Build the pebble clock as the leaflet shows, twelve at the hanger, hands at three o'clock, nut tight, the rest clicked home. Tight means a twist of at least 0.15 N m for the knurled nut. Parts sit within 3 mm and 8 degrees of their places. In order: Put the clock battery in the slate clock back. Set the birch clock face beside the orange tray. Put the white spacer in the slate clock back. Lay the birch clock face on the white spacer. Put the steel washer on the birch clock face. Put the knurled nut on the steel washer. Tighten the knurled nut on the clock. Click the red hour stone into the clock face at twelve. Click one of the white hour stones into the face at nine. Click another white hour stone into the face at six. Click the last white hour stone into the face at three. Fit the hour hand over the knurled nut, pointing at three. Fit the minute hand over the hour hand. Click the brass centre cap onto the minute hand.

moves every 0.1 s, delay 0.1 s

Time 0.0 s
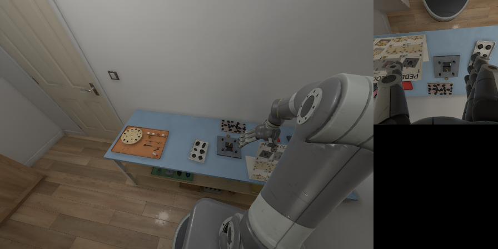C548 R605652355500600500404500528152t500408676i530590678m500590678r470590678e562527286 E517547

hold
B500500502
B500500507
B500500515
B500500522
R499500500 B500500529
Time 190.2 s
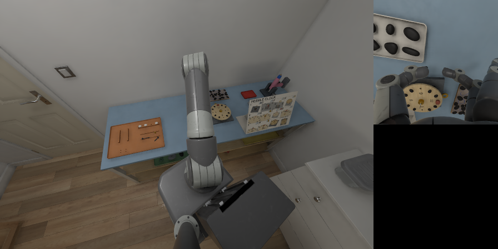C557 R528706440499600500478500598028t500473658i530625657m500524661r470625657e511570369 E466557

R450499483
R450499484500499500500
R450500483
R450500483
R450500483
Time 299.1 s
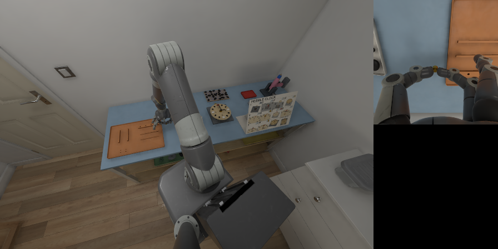C557 R463706396500600501402500482006t500483658i530595676m500513660r470604672e488552351 E466557

R550490518500502499500
R551494518
R550497518500501499500
R550499519
R551500519500501499500
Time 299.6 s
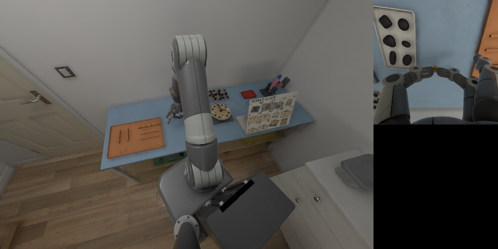C557 R491701406501600501401501484006t500483658i530595676m500513660r470601674e506549353 E466557

R551500518500502499500
R550500518
R550500517500501499500
R551500518
R550501518501502500500
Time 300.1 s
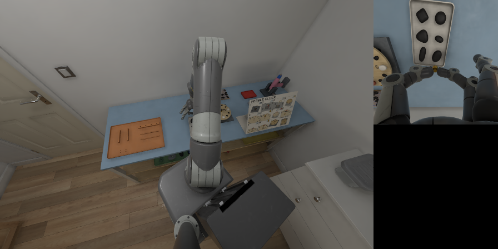C557 R516701415502600500401502486006t500483658i530595676m500513660r470601674e522552357 E466557

R551501518501502500500e524511506
R551502518500501499500
R550503519
R551504518501501499500
R550505518
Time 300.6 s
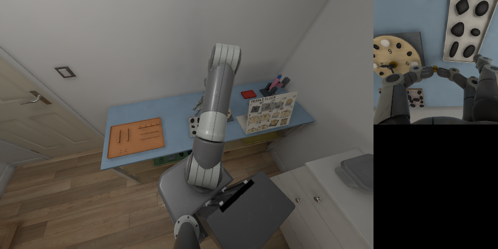C557 R548702427503600500401503488006t500483658i530595676m500513660r470601674e537559361 E466557

R547506517
R544506516500501499500
R538506513
R531506511
R523507508
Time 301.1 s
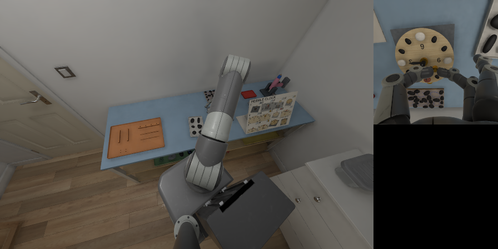C557 R573705436503600500401503490006t500483658i530595676m500513660r470601674e549571364 E466557

R514508505
R506505502
hold
hold
R500500500
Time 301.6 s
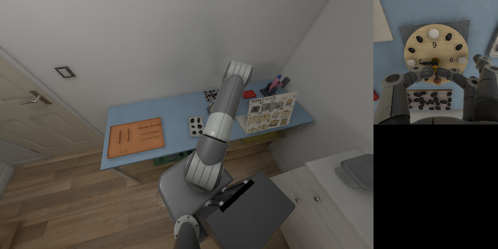C557 R580708438503600500401503490006t500483658i530595676m500513660r470601674e553577365 E466557

hold
R500501499500500501500
R501502498
R501503498500500501500
hold
